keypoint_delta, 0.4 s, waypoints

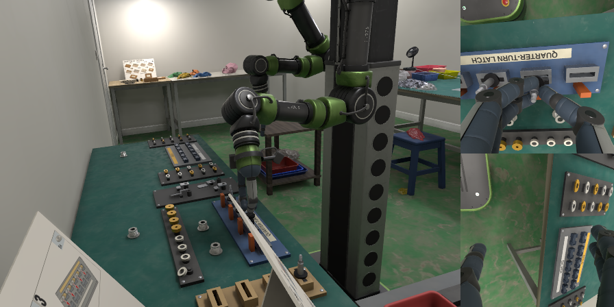R 50 327 1299, -42 88 -22, -78 -47 -41, 126, tips 0 -75 146, 12 74 147, -12 74 147. L 24 378 739, -1 100 3, 14 3 -99, 0, tips 0 10 145, 12 -7 147, -12 -8 147. Base. Camera 450, -2 31 95, 100 6 0

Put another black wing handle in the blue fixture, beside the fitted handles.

Ri500500500m500500500 L500511500501500496499500505t500499499i500501499m500501499 B500500500
